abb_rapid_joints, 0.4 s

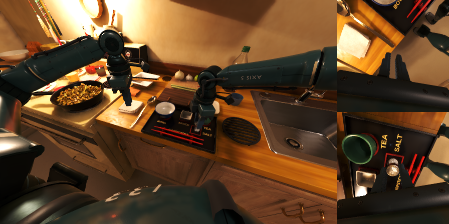R joints 112 4 -119 83 -63 68 133, 465 21 58, 1 0 -100, -91 -42 -1, 28. L joints 92 66 -74 113 97 -106 -17, 398 305 148, 0 1 -100, -91 -42 0, 13. Torso joints 403. Base. Head 20 42. Camera 108 29 422, 70 25 -67, 34 -94 0
T_ROB_R: MoveAbsJ [112.1,4.2,-118.8,83.2,-63.2,67.7,133.1], vmax, fine, tool0;
T_ROB_R: g_MoveTo 27.9;
T_ROB_L: MoveAbsJ [91.6,66.4,-74.1,113.4,97.5,-106.1,-16.9], vmax, fine, tool0;
T_ROB_L: g_MoveTo 12.6;
Set_torso [402.5];
Set_base [0.0,0.0,0.0];
Set_head [20.1,42.1];

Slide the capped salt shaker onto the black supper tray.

T_ROB_R: MoveAbsJ [110.9,3.8,-119.6,83.0,-63.9,66.6,133.3], vmax, fine, tool0;
T_ROB_R: g_MoveTo 18.9;
T_ROB_L: MoveAbsJ [91.6,66.4,-74.1,113.3,97.4,-106.0,-16.9], vmax, fine, tool0;
